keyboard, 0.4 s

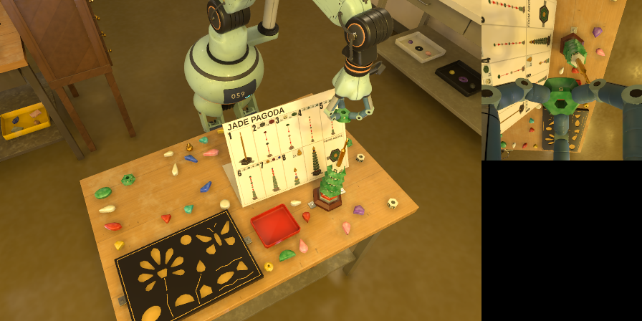R 263 670 661, 0 100 -1, 4 -1 -100, 27, tips 0 -23 132, 19 10 132, -19 10 132. Base. Camera 1029, -1 79 61, 100 2 0

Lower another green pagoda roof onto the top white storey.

> a3 f5 s11 e1 x14
